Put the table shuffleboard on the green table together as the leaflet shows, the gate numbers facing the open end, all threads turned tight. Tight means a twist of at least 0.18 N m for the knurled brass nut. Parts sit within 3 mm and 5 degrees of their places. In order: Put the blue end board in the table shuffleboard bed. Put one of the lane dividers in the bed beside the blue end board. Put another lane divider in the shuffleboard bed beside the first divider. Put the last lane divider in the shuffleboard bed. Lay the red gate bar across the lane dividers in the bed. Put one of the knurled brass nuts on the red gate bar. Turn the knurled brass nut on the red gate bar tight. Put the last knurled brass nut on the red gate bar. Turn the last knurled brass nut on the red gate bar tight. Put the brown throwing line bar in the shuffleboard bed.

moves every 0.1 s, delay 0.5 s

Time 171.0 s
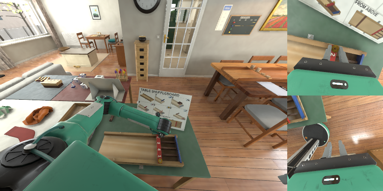C540 R619603265500600500600500497024e658567183 L530666341501593536600498502025e441603350 E526540

L499505499
L499507499
L499509499
L499511499
hold
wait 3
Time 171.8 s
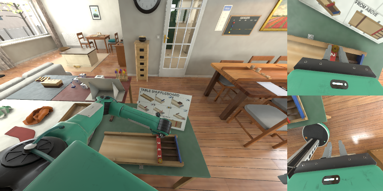C540 R619603265500600500600500497024e658568184 L530666341501593537600498502025e442604350 E526540

L499506498499500500514
L499505498
hold
L498498499499499499500
L497499499496492499500
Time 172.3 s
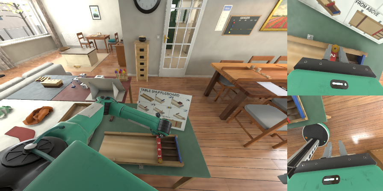C540 R619603265500600500600500497024e658568184 L530667342501593537600498502025e442604350 E526540

L497500499492485499500
L498501499488479498500
L499502499486474496500e497508495
L499501499486472495500
L500501499487473494500
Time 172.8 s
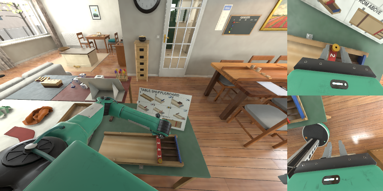C540 R619603265500600500600500497024e658567183 L530668341500594535600498504039e441605349 E526540

L500501499489476493500
L499500499491480494500
L499500500495482496500
L500500500499484499461
L500500499500490500500
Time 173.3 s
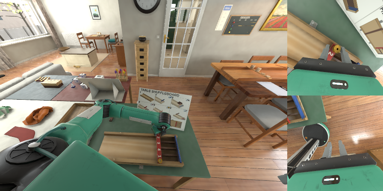C540 R619603265500600500600500497024e658567183 L530669340496599511588498547039e439610346 E526540

L499499499
hold
L498500499501500500500
hold
L499502499500500500500
